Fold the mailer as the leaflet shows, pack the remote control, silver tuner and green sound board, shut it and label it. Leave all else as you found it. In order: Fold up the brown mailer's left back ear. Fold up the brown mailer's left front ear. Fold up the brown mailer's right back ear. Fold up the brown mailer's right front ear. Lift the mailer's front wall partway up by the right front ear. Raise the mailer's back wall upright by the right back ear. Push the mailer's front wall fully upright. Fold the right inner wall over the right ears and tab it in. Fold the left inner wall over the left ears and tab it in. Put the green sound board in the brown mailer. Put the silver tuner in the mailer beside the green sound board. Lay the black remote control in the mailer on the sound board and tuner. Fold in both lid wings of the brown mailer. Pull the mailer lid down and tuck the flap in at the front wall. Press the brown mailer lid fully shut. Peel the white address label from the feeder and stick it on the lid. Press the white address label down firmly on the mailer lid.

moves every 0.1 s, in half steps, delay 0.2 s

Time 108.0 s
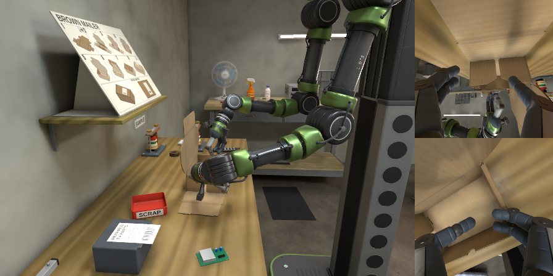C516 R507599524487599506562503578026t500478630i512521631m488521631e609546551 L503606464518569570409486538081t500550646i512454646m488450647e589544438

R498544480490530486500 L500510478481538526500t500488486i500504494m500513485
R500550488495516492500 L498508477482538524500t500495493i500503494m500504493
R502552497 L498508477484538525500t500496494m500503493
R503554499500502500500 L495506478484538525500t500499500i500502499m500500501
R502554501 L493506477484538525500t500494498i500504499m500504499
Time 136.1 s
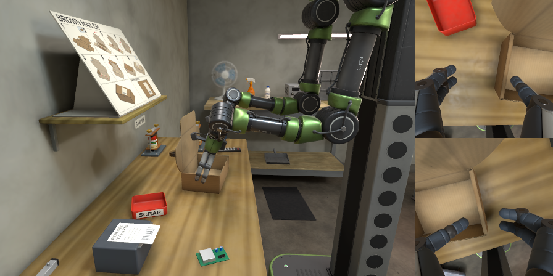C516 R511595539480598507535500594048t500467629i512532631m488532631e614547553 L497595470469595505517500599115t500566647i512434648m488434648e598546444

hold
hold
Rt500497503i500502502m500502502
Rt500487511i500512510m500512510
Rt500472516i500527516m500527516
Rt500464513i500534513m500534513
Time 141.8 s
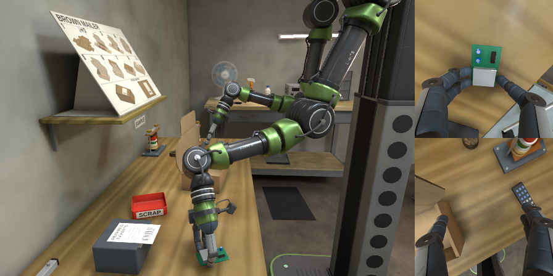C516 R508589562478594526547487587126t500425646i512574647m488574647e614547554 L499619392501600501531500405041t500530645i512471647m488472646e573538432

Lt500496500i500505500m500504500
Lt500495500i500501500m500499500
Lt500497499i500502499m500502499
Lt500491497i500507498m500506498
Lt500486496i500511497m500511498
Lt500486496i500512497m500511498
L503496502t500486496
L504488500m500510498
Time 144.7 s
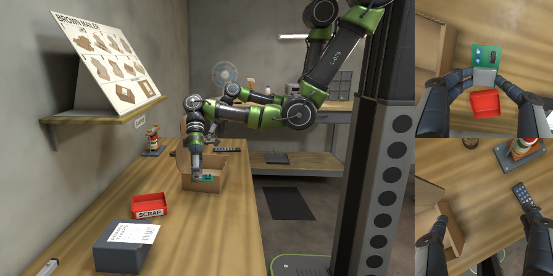C516 R508589562478594526547487587126t500425646i512574647m488574647e614547554 L492593467501600497498497400034t500526645i512475646m488475646e573538457

L533498671506526502500
L534514659506526502500
L522540614
L511562561504510500500
L500578519
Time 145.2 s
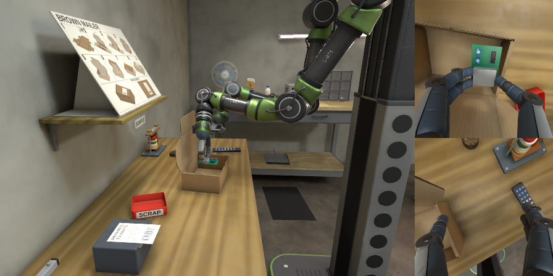C516 R508589562478594526547487587126t500425646i512574647m488574647e614547554 L497593500500600499481499402034t500526645i512475646m488475646e573535469

L496584502
L497586498
L501584498
L501570498
L503552499
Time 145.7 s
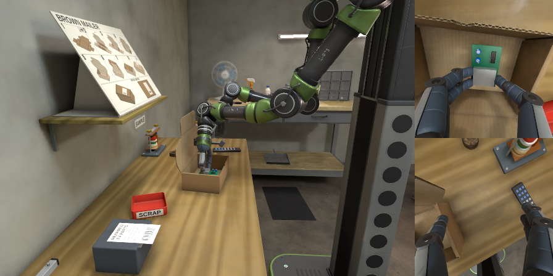C516 R508589562478594526547487587126t500425646i512574647m488574647e614547554 L497611503500600500479500402034t500526645i512475646m488475646e569532472

L501530498
hold
hold
hold
L503498499
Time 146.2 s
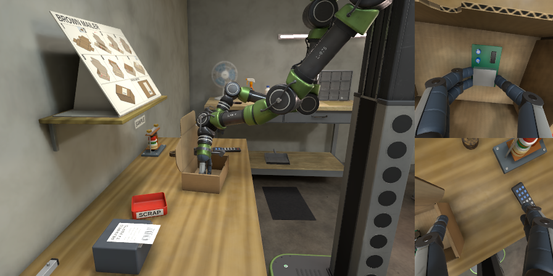C516 R508589562478594526547487587126t500425646i512574647m488574647e614547554 L497618503500600500479500402034t500526645i512475646m488475646e567530474

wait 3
L502496497
hold
hold
L504498498
hold
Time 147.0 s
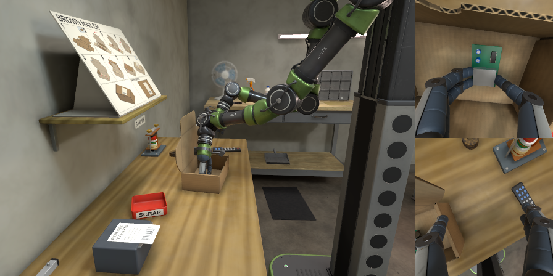C516 R508589562478594526547487587126t500425646i512574647m488574647e614547554 L497617503500600500479500402034t500526645i512475646m488475646e567530474

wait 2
R525510506500498496500 Lt500493499i500506499m500506499
R544520514503498492500 L501494498t500501500i500501500m500501500
R545520512504498490500 L501478498t500502500i500499500m500498500
R529512507 L503456499t500503500i500497500m500497500
L504426498i500497500m500497500
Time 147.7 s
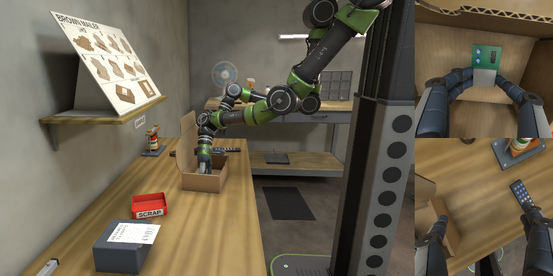C516 R513591564480594527546485588126t500425646i512574647m488574647e618547554 L497617503500600500479500402037t500528645i512474646m488474646e568531474

R503500499500500500500 L507402497
L508388495t500501500i500498500m500498500
L514386493503498499500t500501500i500498500m500498500
L541412469528486497500t500502500
L573440445555472495500
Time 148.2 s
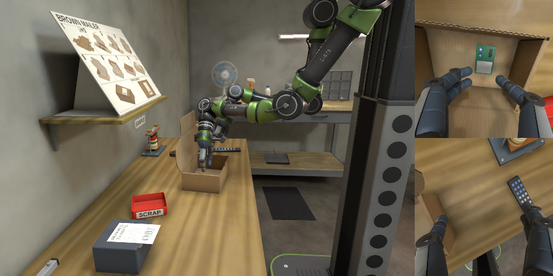C516 R514592564481595527545484588126t500425646i512574647m488574647e618547554 L498598502500600501479501402042t500530645i512471646m488471646e573535470

L611464426580458494500
L632468428590452496500
L609474448571462496500
L567480474
L523490493
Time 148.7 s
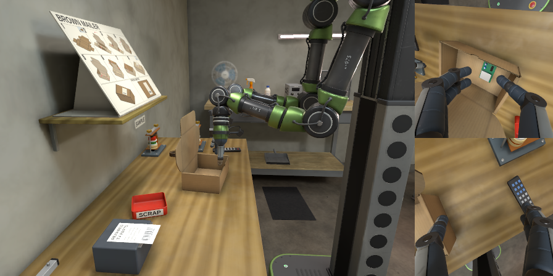C516 R514592564481594527545484588126t500425646i512574647m488574647e618547554 L517589492496588547504547412044t500531645i512470646m488470646e597546449

hold
L499500502500500500500
L500500500
hold
hold
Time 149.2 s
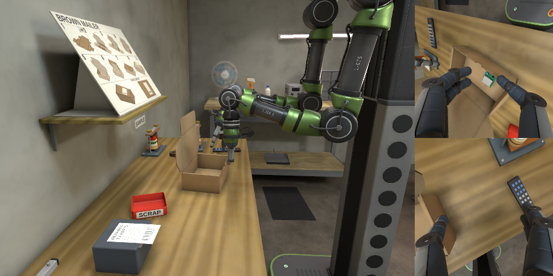C516 R514592564481595527545484588126t500425646i512574647m488574647e618547554 L520588491495585552508553415044t500531645i512470646m488470646e601546447

hold
hold
B507496492
B520489479
B534482465
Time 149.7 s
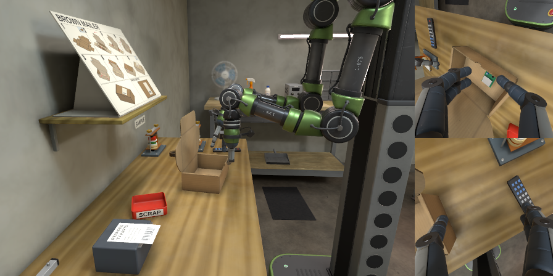C516 R515592565481594527546484587126t500425646i512574647m488574647e618547554 L520587492495585553507553415044t500531645i512470646m488470646e600546448

B540478459
B537479461
B527485472
R509494496 B512494487
hold
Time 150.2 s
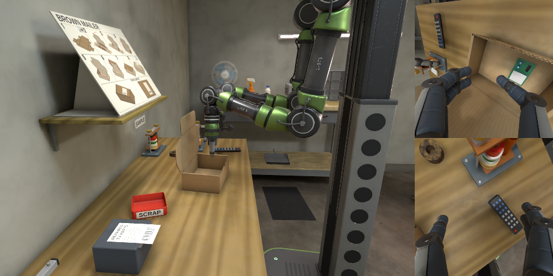C516 R506594592486595528556484581126t500425646i512574647m488574647e609547567 L502589519503585552497552415044t500531645i512470646m488470646e578546464

hold
hold
hold
hold
hold
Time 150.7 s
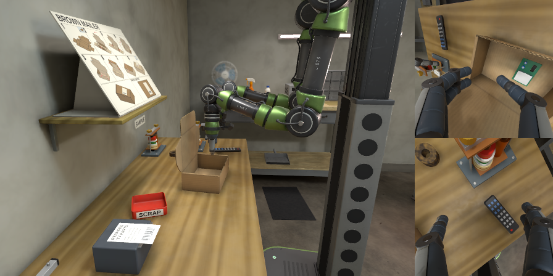C516 R509591590485594529557484581126t500425646i512574647m488574647e609547567 L505587517502585553496553415044t500531645i512470646m488470646e578546464

hold
hold
hold
hold
hold
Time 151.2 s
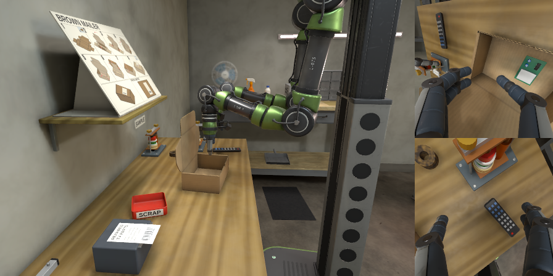C516 R508592591485594529557484581126t500425646i512574647m488574647e609547567 L504587518502585553496553415044t500531645i512470646m488470646e578546464

hold
R500502500 L500502500
R503510499e500512500 L503510499e500512500
R504526498e500530500 L504526498e500530500
R504544498e500546500 L504544498e500546500
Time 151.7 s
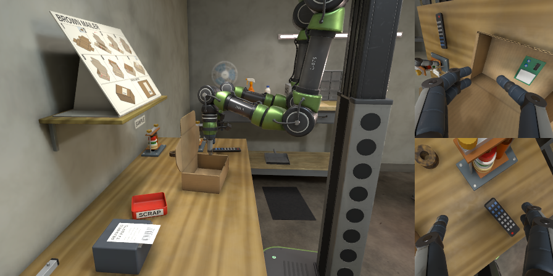C516 R508592592485595529557484581126t500425646i512574647m488574647e609547567 L503588518502585553496553415044t500531645i512470646m488470646e578547464

R503552499e497554501 L503552499e499554502
R500546500e497548501 L500546500e497548501
R500530500e497534501 L500530500e497532501
hold
R503502499
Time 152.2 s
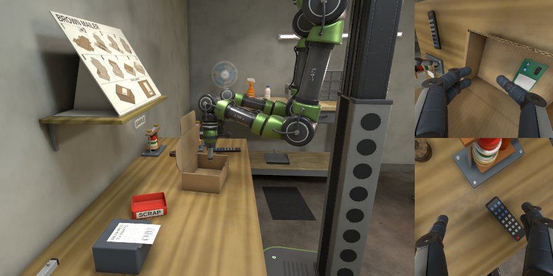C516 R508602591485595529557484581126t500425646i512574647m488574647e609556567 L503597518502585553496553415044t500531645i512470646m488470646e578556464

hold
hold
hold
R494458506497514501500t500502500i500498500m500497500 L496494491509466496500
R485416512494528501500t500511500i500489500m500489500 L493488481520430494500
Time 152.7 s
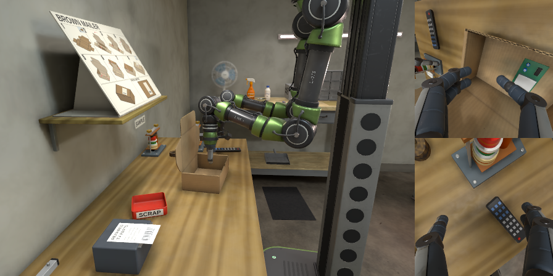C516 R508602591485594529557484581126t500425646i512574647m488574647e609557567 L504597518502585553496553415044t500531645i512470646m488470646e578556464

R475382520493538503500t500512500i500488500m500489500 L488486466527400491500
R471376524492542505500t500511499i500489499m500490499 L485486457527390487500
R457386537492542505500t500511499i500490499m500490499 L481486448526390486500
R441402552492542505500t500511500i500489500m500489500 L480488442523390482500
R425428569492542502500t500513500i500488500m500488500 L482488436523390479500
